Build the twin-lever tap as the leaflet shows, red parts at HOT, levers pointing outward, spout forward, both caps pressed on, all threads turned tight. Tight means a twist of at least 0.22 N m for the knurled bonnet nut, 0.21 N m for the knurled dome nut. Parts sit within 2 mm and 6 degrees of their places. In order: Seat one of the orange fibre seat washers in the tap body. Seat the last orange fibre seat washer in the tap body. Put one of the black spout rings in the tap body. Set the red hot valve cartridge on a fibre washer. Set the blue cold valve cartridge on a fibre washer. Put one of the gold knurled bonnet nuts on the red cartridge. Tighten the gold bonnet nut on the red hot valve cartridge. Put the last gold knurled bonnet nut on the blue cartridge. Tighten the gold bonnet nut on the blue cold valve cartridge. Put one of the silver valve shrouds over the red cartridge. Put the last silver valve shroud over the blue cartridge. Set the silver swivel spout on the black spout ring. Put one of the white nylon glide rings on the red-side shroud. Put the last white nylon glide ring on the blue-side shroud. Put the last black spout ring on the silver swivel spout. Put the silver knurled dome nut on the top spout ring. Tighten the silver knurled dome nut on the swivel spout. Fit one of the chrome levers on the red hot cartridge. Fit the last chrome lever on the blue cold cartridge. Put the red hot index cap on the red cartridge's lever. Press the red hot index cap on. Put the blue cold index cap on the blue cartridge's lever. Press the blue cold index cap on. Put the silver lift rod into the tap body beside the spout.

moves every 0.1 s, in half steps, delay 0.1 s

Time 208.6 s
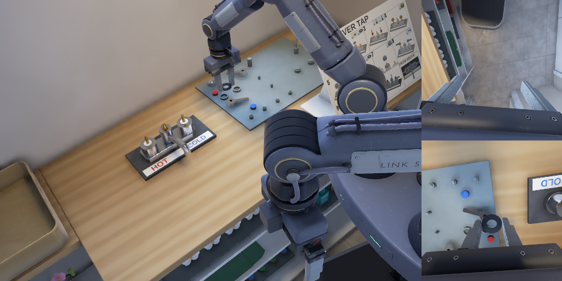C545 R476712514500600500417500445037e520605472 L512650332500600500536500407110e590587324

R413490437
R415490439501496501500
R416490440
R415492439
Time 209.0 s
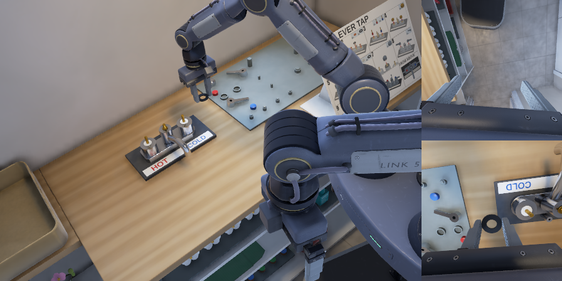C545 R456710501500600500418500443037e512609466 L512650332500600500536500407110e590587324

R416496440499498501500
R418500439499496501500
R425504446
R436508454500498500500
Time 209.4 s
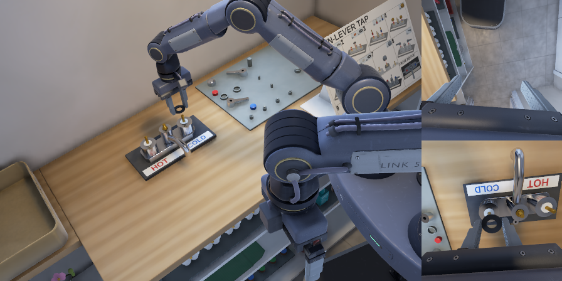C545 R440711490500600500419500442037e503617460 L512650332500600500536500407110e590587324

R458514469
R478518482
R491512492
hold
